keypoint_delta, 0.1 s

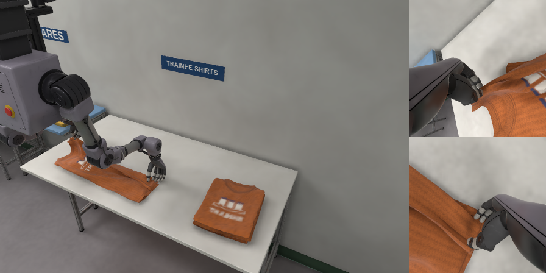R -275 1069 1246, -26 82 -50, 38 57 73, 47, tips 15 15 124, 23 77 125, 5 77 125, -14 79 122, -35 79 109. L -780 985 1528, -11 97 -21, -45 -24 -86, 0, tips 15 -43 122, 21 -58 125, 5 -57 125, -11 -53 122, -29 -53 109. Base. Camera 1900, 1 53 85, 100 -2 0

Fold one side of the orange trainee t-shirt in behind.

R506501508499497498503502504t500500500i500504501m500502501r500500500l500500500 L500500500t503477488i499517493m500509496r500501500l500500500 B500500500
